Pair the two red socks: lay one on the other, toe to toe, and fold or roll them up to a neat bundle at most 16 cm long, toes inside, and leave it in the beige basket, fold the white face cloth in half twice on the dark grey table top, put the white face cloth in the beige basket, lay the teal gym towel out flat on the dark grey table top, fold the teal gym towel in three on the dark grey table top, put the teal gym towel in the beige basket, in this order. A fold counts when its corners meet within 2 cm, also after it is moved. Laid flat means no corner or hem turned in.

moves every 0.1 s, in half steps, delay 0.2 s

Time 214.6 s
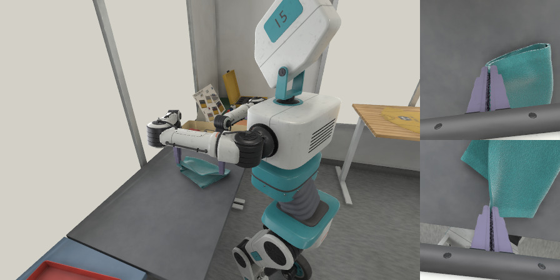C528 R509649445496600491540510591002e563585506 L450649473496600491544510589003e454571405

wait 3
R485506490 L485514490
R472512480 L472528477
R466514476 L463536469
R465514477 L465534470
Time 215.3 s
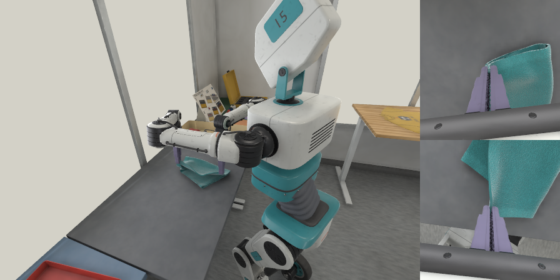C528 R507650444496600491540510591002e560586504 L449651472496600491544510589003e454572403

R471512482 L471532475
R479510488 L478528482499500502500
R491506499 L490520497
R500502507 L502510511500500500516
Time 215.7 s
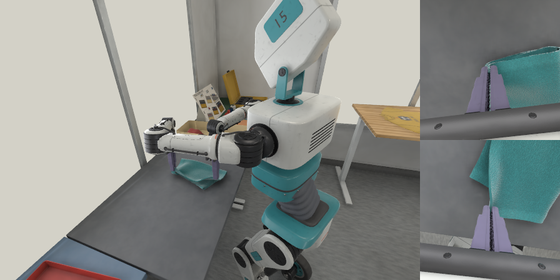C528 R501653439496600491540509591002e557586499 L442658466496600491544509589003e452575399

R501500508 L506504512
L502500504
R500500500 L496498495
L495498489
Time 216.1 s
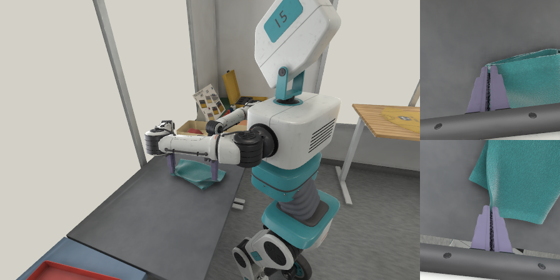C528 R500654440496600491540510591002e557587498 L442661467496600491544510589003e453576400

hold
L500498497500500500490
L502500501500500500490
L502500504500500500490
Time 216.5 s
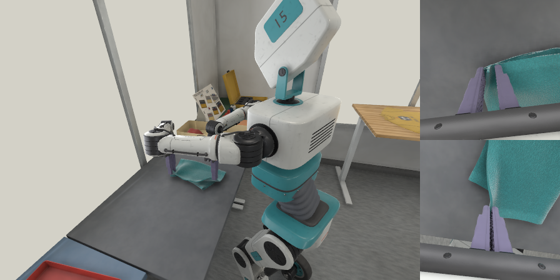C528 R500654440496600491540510591002e557587498 L441660466496600491544510589019e452576399

L504500505
L502500504500500500494
L500500503500500500495
L500500503500500500495
